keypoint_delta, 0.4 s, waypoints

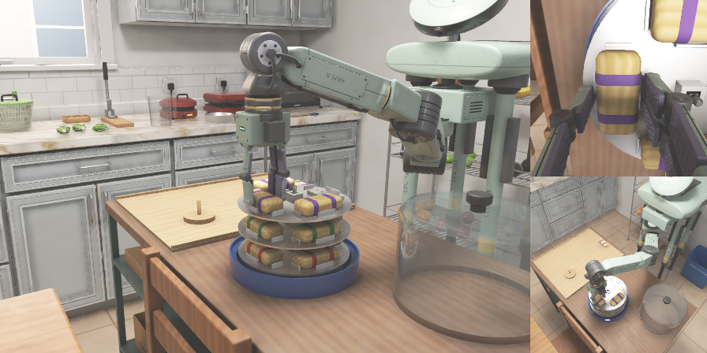R -3 249 827, 0 100 0, 84 0 54, 48. Base. Camera 417, 0 26 97, 100 0 0

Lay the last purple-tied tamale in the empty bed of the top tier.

R502467509 B500500500
